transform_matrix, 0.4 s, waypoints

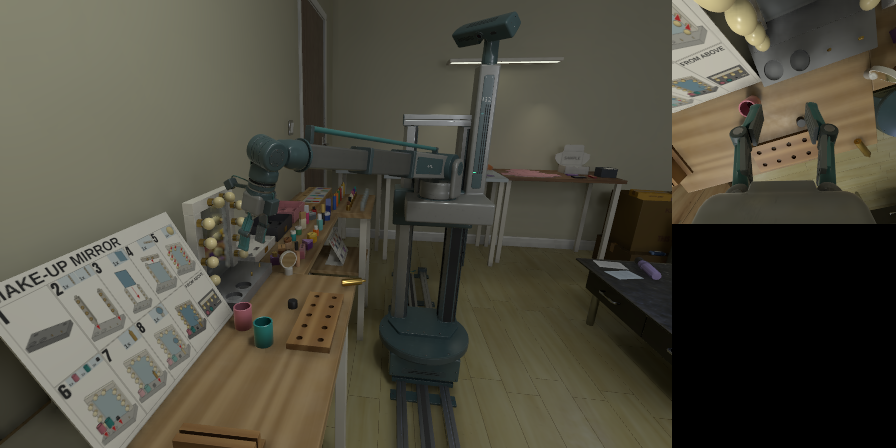R 809 -528 187, -7 -25 -97, -96 28 0, 52. Base. Camera 1605 -189 492, -94 -15 -29, -16 99 1
matrix: -0.270 -0.960 -0.071 0.809 -0.928 0.279 -0.248 -0.528 0.258 -0.001 -0.966 0.187; gripper: 0.052
base: 0.000 0.000 0.000

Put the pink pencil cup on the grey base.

matrix: -0.231 -0.967 -0.107 0.903 -0.872 0.255 -0.417 -0.514 0.430 -0.003 -0.903 0.078
